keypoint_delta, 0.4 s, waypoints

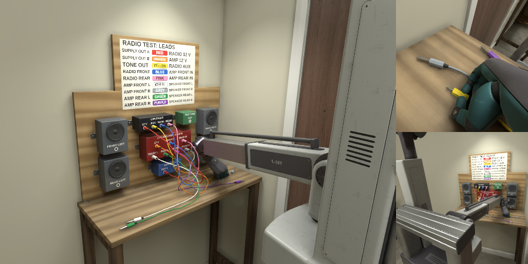R 137 575 1336, 7 90 43, 84 18 -52, 0, tips 18 37 103, 20 56 101, 6 34 83, -9 31 75, -17 31 66. Base. Camera 1419, 1 24 97, 100 -2 0

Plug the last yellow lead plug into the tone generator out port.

R500489500499499501499499501t504528478i506477480m500498494r500498494l502499493 B500500500
